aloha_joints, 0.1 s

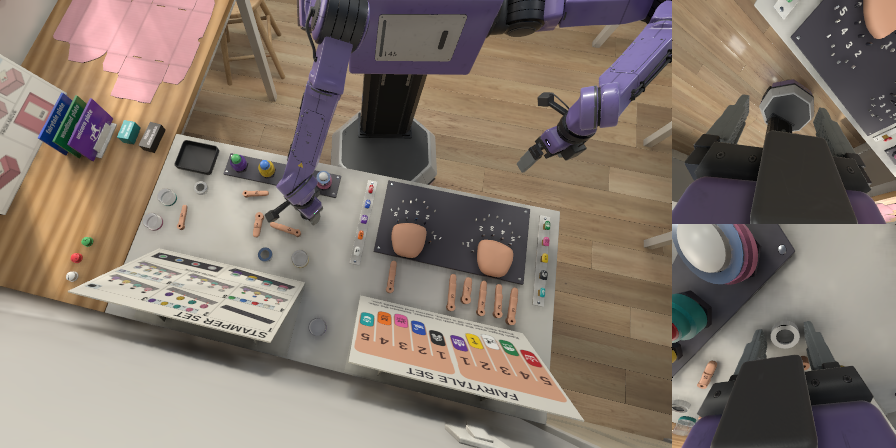R joints 135 -14 -15 102 -159 47 2, 504 -275 15, -1 0 -100, 66 75 0, 55. L joints 155 72 37 124 74 108 -147, 400 308 165, 0 0 -100, 41 -91 0, 94. Torso joints 649. Base. Camera 826 -157 984, -29 -3 -96, -3 100 -3
[2.700, 1.264, 0.637, 2.167, 1.292, 1.889, -2.573, 1.00, 2.352, -0.252, -0.263, 1.775, -2.777, 0.825, 0.027, 0.58, 0.649, 0.000, 0.000, 0.000]

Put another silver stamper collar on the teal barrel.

[2.700, 1.264, 0.637, 2.168, 1.291, 1.889, -2.573, 1.00, 2.355, -0.257, -0.262, 1.782, -2.772, 0.813, 0.031, 0.16, 0.649, 0.000, 0.000, 0.000]
